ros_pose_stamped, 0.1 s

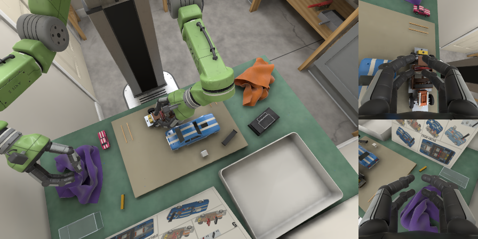R 555 -313 150, 61 43 -67, 57 -82 0, 13, tips 18 -14 147, 18 14 146, -18 14 146, -18 -15 146. L 474 -18 79, -23 -60 -77, -96 -1 29, 14, tips 18 15 147, 18 -15 146, -18 -15 147, -18 15 147. Base. Camera 709 -37 643, -33 11 -94, 40 91 -3
right_pose: {position: {x: 0.5547, y: -0.3128, z: 0.1503}, orientation: {x: -0.872, y: -0.275, z: -0.387, w: 0.124}}
right_gripper: {position: 0.0128}
right_thumb: {thumb_x: 0.0184, thumb_y: -0.0144, thumb_z: 0.1466}
right_index: {index_x: 0.0184, index_y: 0.0144, index_z: 0.1464}
right_middle: {middle_x: -0.0184, middle_y: 0.0143, middle_z: 0.1463}
right_ring: {ring_x: -0.0184, ring_y: -0.0149, ring_z: 0.1462}
left_pose: {position: {x: 0.4743, y: -0.0176, z: 0.0791}, orientation: {x: 0.700, y: -0.629, z: 0.120, w: 0.317}}
left_gripper: {position: 0.0135}
left_thumb: {thumb_x: 0.0184, thumb_y: 0.0149, thumb_z: 0.1469}
left_index: {index_x: 0.0184, index_y: -0.0146, index_z: 0.1465}
left_middle: {middle_x: -0.0184, middle_y: -0.0151, middle_z: 0.1468}
left_ring: {ring_x: -0.0184, ring_y: 0.0153, ring_z: 0.1468}
base: {forward: 0.0000, left: 0.0000, turn_left: 0.000}

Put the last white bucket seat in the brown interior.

right_pose: {position: {x: 0.5548, y: -0.3127, z: 0.1503}, orientation: {x: -0.872, y: -0.275, z: -0.387, w: 0.124}}
right_gripper: {position: 0.0129}
right_thumb: {thumb_x: 0.0184, thumb_y: -0.0136, thumb_z: 0.1467}
right_index: {index_x: 0.0184, index_y: 0.0147, index_z: 0.1463}
right_middle: {middle_x: -0.0184, middle_y: 0.0148, middle_z: 0.1463}
right_ring: {ring_x: -0.0184, ring_y: -0.0150, ring_z: 0.1461}
left_pose: {position: {x: 0.4743, y: -0.0171, z: 0.0760}, orientation: {x: 0.700, y: -0.629, z: 0.121, w: 0.317}}
left_gripper: {position: 0.0136}
left_index: {index_x: 0.0184, index_y: -0.0147, index_z: 0.1467}
left_middle: {middle_x: -0.0184, middle_y: -0.0094, middle_z: 0.1450}
left_ring: {ring_x: -0.0184, ring_y: 0.0093, ring_z: 0.1448}
base: {forward: 0.0000, left: -0.0001, turn_left: 0.000}
